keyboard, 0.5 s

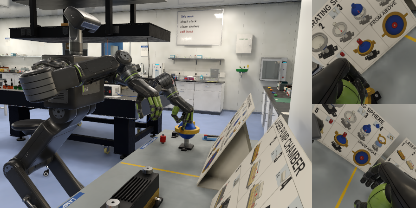R -23 186 883, 1 100 0, 93 -1 -37, 39, tips 15 20 124, 21 74 125, 4 74 125, -13 74 122, -28 77 109. L 123 268 1050, 0 100 0, -89 0 45, 0, tips 21 -44 80, 17 -49 125, 6 -44 75, -10 -40 67, -22 -39 60. Base. Camera 379, 0 16 99, 100 -2 0

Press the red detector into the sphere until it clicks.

R> x1 L> a14 w97
